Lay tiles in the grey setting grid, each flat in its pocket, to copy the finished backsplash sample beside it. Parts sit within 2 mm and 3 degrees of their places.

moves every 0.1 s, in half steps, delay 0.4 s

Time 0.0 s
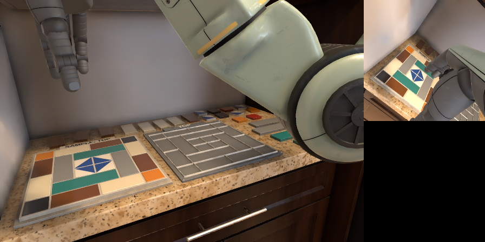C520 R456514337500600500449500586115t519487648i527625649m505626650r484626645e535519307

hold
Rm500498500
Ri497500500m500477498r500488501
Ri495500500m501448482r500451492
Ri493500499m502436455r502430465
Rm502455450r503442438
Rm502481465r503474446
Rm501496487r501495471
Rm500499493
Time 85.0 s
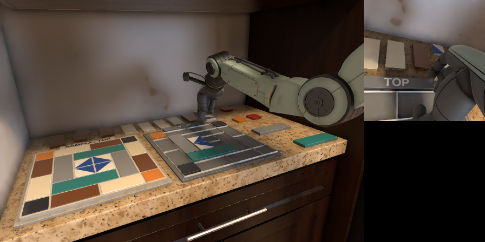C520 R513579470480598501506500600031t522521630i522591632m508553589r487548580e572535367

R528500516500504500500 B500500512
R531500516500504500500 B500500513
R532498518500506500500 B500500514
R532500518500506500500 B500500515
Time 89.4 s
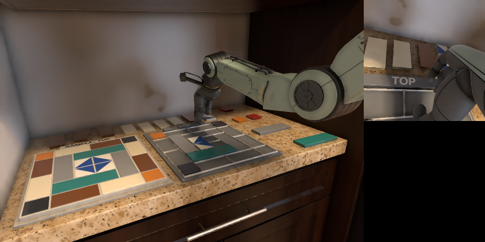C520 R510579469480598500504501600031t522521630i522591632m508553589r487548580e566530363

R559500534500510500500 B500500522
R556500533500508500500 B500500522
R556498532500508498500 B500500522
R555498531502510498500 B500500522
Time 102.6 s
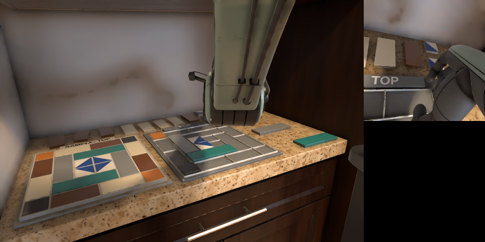C520 R519579472481598502510500600031t522521630i522591632m508553589r487548580e521530355

R458498496500494500500 B500500482
R458498497500492500500 B500500482
R456500497500492500500 B500500482
R454500496500494500500 B500500481
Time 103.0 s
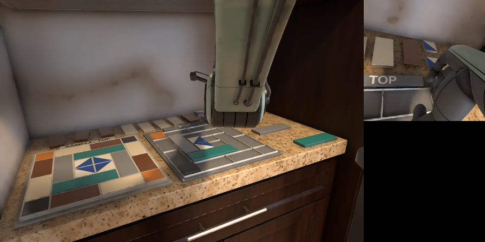C520 R519579472480598502510500600031t522521630i522591632m508553589r487548580e521531355

R452500497500494500500 B500500480
R452500496500492500500 B500500480
R449500495500492502500 B500500480
R449500495500492502500 B500500479
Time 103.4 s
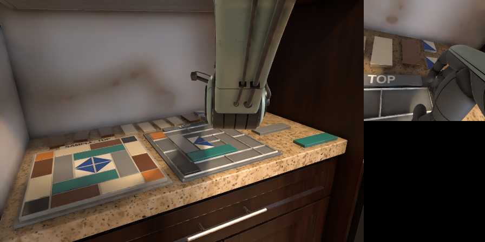C520 R520579472481598502510500599031t522521630i522591632m508553589r487548580e521532355

R447498496500492500500 B500500479
R447498497500492500500 B500500479
R445500496500490500500 B500500478
R444500495500490500500 B500500477
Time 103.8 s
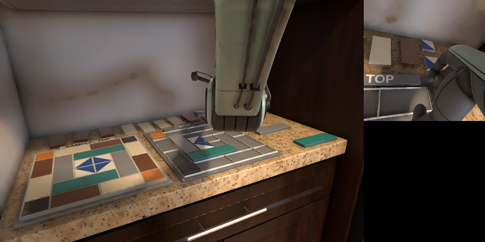C520 R521579472480598502511500599031t522521630i522591632m508553589r487548580e522533355

R444500496500492500500 B500500477
R444500495500492502500 B500500477
R439500495500490502500 B500500477
R439500497500490500500 B500500477
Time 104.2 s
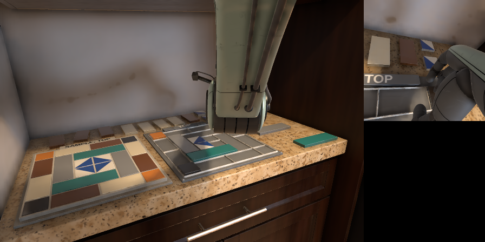C520 R522579472481598502511500599031t522521630i522591632m508553589r487548580e522534356

R439498496500492500500 B500500477
R441498496500492500500 B500500476
R440500495498490501500 B500500476
R439500495498490501500 B500500476
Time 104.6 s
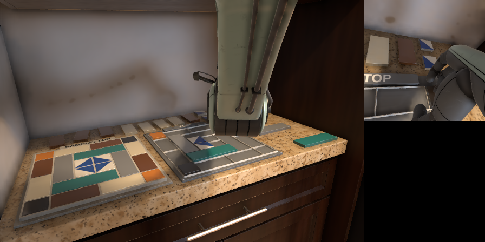C520 R522579472480598502511500599031t522521630i522591632m508553589r487548580e522535356

R439500496501490502500 B500500476
R437500498501490502500 B500500475
R437500497500490500500 B500500475
R438500496500490500500 B500500475
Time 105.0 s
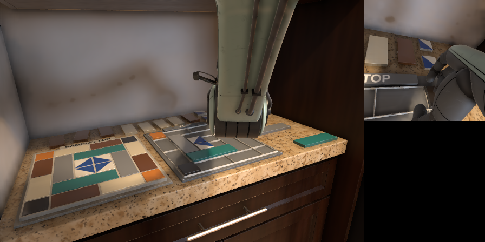C520 R523579472481598502511500599031t522521630i522591632m508553589r487548580e523536356

R437500495500490500500 B500500475
R437500496500490500500 B500500476
R434498497501490502500 B500500476
R435500495501490502500 B500500475
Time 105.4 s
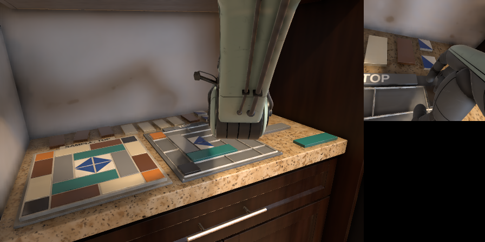C520 R523579472481598502511500599031t522521630i522591632m508553589r487548580e523537356

R438500494498492501500 B500500475
R438500496498492501500 B500500475
R435500496500490500500 B500500475
R436500495500490500500 B500500476
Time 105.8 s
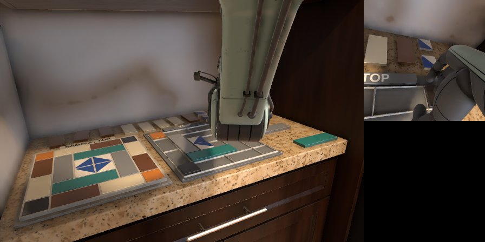C520 R523579472481598503511500599031t522521630i522591632m508553589r487548580e524538356

R436500496500490500500 B500500476
R436500497500490500500 B500500476
R437498497501490502500 B500500476
R438498496501490502500 B500500476
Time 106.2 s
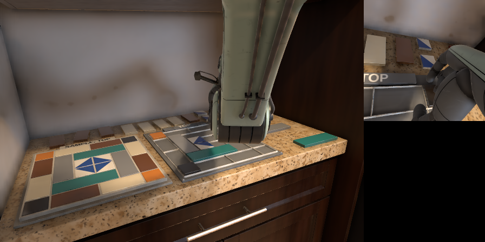C520 R524579472481598502512500599031t522521630i522591632m508553589r487548580e524539356

R439500496500490500500 B500500476
R439502497498490501500 B500500477
R438500496498490501500 B500500477
R439500496500490500500 B500500477
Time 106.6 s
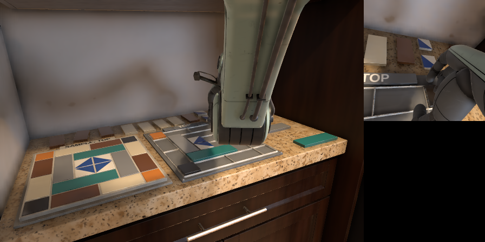C520 R524579472481598503512500599031t522521630i522591632m508553589r487548580e525540356

R441500496500492500500 B500500477
R441498497500492500500 B500500477
R442498497501490501500 B500500478
R441500496501490501500 B500500479
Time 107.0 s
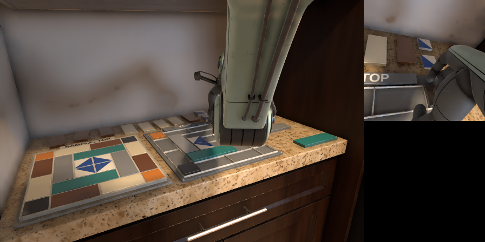C520 R523579472481598502512500599031t522521630i522591632m508553589r487548580e525541357

R442500496500492500500 B500500479
R445500497500492500500 B500500479
R445500498499490501500 B500500479
R446500497499492501500 B500500480
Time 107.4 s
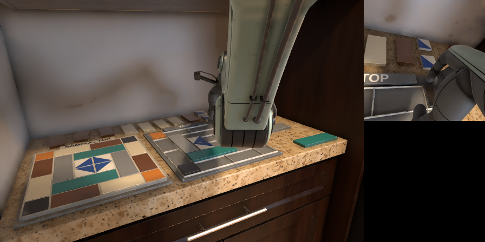C520 R524579472480598503512500599031t522521630i522591632m508553589r487548580e525541356

R447500496500492500500 B500500481
R447500494500492500500 B500500481
R449500497500492500500 B500500481
R451500497500492500500 B500500482
